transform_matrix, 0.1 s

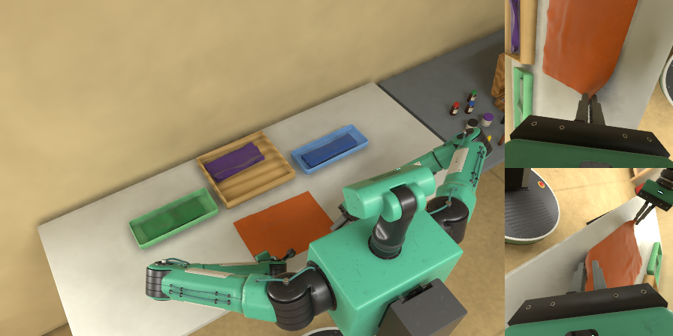R 404 -166 30, -1 74 -67, 25 65 72, 14. L 409 158 26, 62 -6 -78, -79 -6 -62, 4. Base. Camera -326 536 1566, 58 -28 -77, -46 -89 -2
right matrix: -0.969 0.247 -0.008 0.404 0.161 0.654 0.740 -0.166 0.188 0.715 -0.673 0.030; gripper: 0.014
left matrix: 0.011 -0.786 0.618 0.409 -0.996 -0.063 -0.062 0.158 0.087 -0.615 -0.783 0.026; gripper: 0.004
base: 0.000 0.000 0.000

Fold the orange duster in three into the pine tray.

right matrix: -0.969 0.248 -0.008 0.405 0.161 0.654 0.739 -0.169 0.188 0.715 -0.673 0.032; gripper: 0.016
left matrix: 0.011 -0.786 0.618 0.404 -0.996 -0.062 -0.062 0.158 0.087 -0.615 -0.784 0.031; gripper: 0.010
